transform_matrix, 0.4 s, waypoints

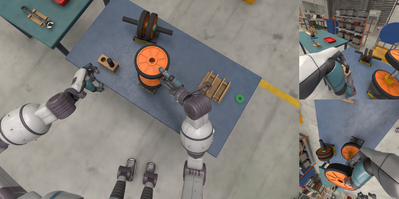R 693 -27 339, 58 81 3, 3 2 -100, 26, tips 22 32 153, 29 79 154, 5 78 155. L 615 265 299, 33 -51 -80, -84 -54 0, 29, tips 24 -24 133, 24 -92 135, 8 -54 93. Camera 408 -39 1154, 18 5 -98, 21 -98 -1
right matrix: 0.811 0.026 0.585 0.693 -0.585 0.017 0.811 -0.027 0.011 -1.000 0.029 0.339; gripper: 0.026; thumb: 0.022 0.032 0.153; index: 0.029 0.079 0.154; middle: 0.005 0.078 0.155
left matrix: 0.429 -0.842 0.327 0.615 -0.670 -0.540 -0.510 0.265 0.606 0.000 -0.796 0.299; gripper: 0.029; thumb: 0.024 -0.024 0.133; index: 0.024 -0.092 0.135; middle: 0.008 -0.054 0.093

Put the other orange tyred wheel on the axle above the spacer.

right matrix: 0.812 0.010 0.584 0.692 -0.584 -0.021 0.812 -0.028 0.020 -1.000 -0.011 0.276; gripper: 0.011; thumb: 0.024 0.063 0.143; index: 0.030 0.060 0.147; middle: 0.006 0.066 0.149
left matrix: 0.429 -0.842 0.328 0.614 -0.670 -0.540 -0.510 0.265 0.606 -0.001 -0.795 0.300; gripper: 0.030; thumb: 0.024 -0.023 0.134
